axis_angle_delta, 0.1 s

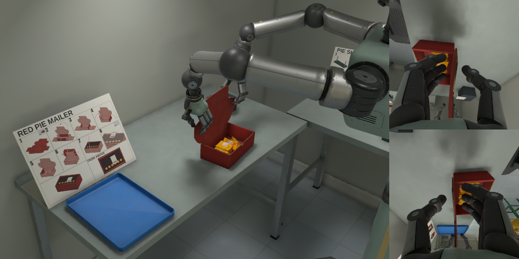R 659 -131 178, -1 24 -97, -100 -3 1, 30, tips 0 -25 145, 23 23 147, 0 23 146, -23 23 147. L 656 150 177, 1 -25 -97, 100 4 0, 31, tips 0 25 145, 23 -23 146, 0 -23 146, -23 -22 146. Base. Camera -133 1375 1051, 47 -71 -52, -83 -56 2

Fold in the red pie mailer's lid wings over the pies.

right position: 0.0 0.1 -0.2; rotation: 0.10 -0.97 -0.23 0.1; thumb: 0.0 -0.1 0.0; index: 0.0 0.0 0.0; middle: 0.0 0.0 0.0; ring: 0.0 0.0 0.0
left position: 0.0 0.0 -0.1; rotation: -0.08 -1.00 0.02 0.1; thumb: 0.0 -0.1 0.1; index: 0.0 0.0 0.0; middle: 0.0 0.0 0.0; ring: 0.0 0.0 0.0
base: 0.0 0.0 0.0
